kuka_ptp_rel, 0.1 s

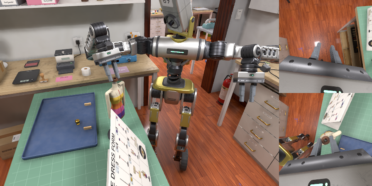R joints 85 59 -49 101 -80 103 -10, 448 -258 365, 23 34 -91, 82 -57 0, 27. L joints 126 88 -105 137 81 -88 -122, 369 331 284, 49 8 -87, 17 -99 0, 31. Torso joints 467. Base. Camera 1099 15 751, -81 -19 -56, -23 97 0

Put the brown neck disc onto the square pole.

R: PTP_REL {A1 -0.70, A2 0.40, A3 -0.02, A4 0.46, A5 -0.17, A6 -0.59, A7 -0.18}
R: GRIP(23.2)
